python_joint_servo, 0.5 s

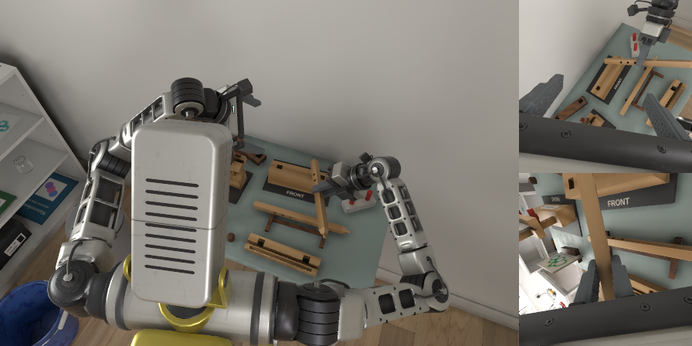R joints 35 59 -20 103 -78 87 37, 435 -244 148, 12 66 -74, -9 -74 -67, 17. L joints 91 11 -48 97 -105 93 -7, 447 -70 381, 39 -58 -72, -92 -17 -36, 110. Torso joints 326. Base. Camera -148 -152 1006, 59 8 -80, 11 -99 -1
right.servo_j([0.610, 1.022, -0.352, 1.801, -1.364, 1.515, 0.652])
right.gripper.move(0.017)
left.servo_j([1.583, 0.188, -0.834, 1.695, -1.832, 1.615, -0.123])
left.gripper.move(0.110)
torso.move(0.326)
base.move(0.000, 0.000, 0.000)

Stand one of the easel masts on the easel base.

right.servo_j([0.727, 0.946, -0.397, 1.666, -1.323, 1.526, 0.990])
right.gripper.move(0.000)
